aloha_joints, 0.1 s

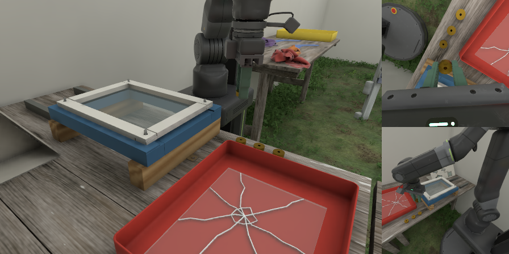R joints -49 25 93 0 62 -77, 393 284 151, 0 1 -100, 81 58 0, 25. Torso joints 413. Base. Camera 905 496 336, -73 -51 -46, -58 82 1
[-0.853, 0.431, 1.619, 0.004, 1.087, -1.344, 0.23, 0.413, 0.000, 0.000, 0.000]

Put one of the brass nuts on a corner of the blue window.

[-0.800, 0.392, 1.674, -0.005, 1.071, -1.854, 0.00, 0.413, 0.000, 0.000, 0.000]
